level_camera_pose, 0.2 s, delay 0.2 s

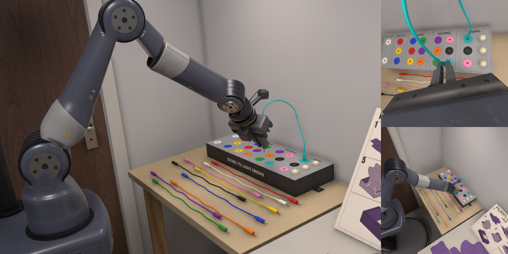R 167 428 1128, 40 79 46, 75 1 -66, 9. Base. Camera 554, -3 30 95, 99 11 0
R542607532540579546575501434009 B500500500

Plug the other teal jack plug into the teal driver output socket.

R545613533540579547576501435000
